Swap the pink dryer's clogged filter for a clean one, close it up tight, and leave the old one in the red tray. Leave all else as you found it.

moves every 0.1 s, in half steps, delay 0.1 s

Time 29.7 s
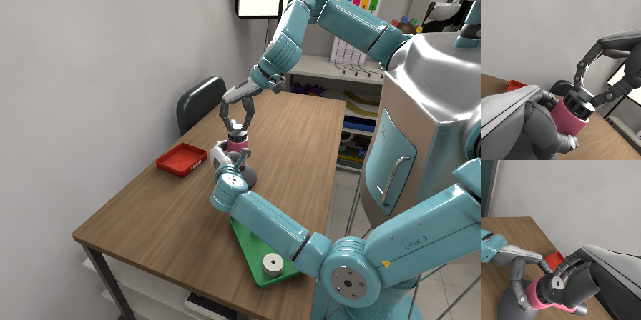C536 R499586409500600501400500507020t515527624i524561626m506563625e553516472 L499605410553522582584500446052t515486624i521419625m504419625e551606314

R500500502500414500500
R500500500500420500500
R500502502500424498500e506526520
R498502502500428498500
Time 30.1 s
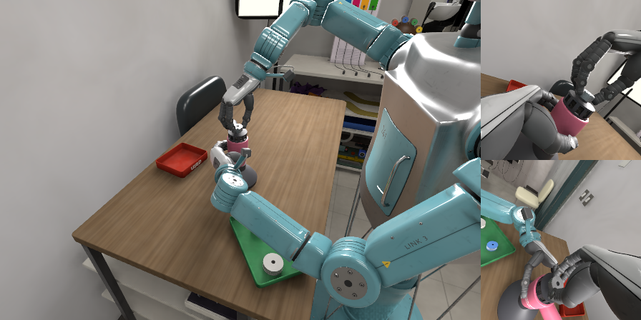C536 R499586409499600501418500443020t515528624i524562626m506563625e559520482 L499605410553522582584500446052t515486624i521419625m504419625e551606315

R498502502500428500500
R500502502500422500500
R500502502502412500500e466552478
R498502502502404498500
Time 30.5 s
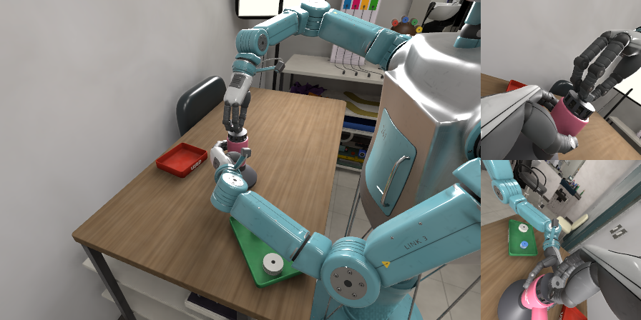C536 R499586409499600500459500409020t516527625i524562626m506563625e557530483 L499605410553522582584500446052t515486624i521419625m504419625e551606314

R498502500502394498500e446536434
R500502500502384498500
R500502500502380500500e439516392
R500502500502386500500t499513496i499491497m500495498
